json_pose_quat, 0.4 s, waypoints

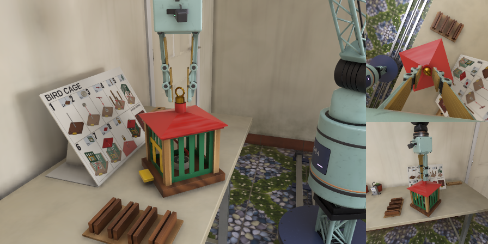R 732 261 260, 0 0 -100, 100 -9 0, 39. Base. Camera 767 1031 475, -5 -93 -37, -100 6 -1
{"arm": {"position": [0.732, 0.261, 0.260], "rotation": [0.001, -0.738, -0.675, 0.000], "gripper": 0.039}, "base": [0.000, 0.000, 0.000]}

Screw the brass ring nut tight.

{"arm": {"rotation": [0.001, -0.489, -0.872, 0.000]}}
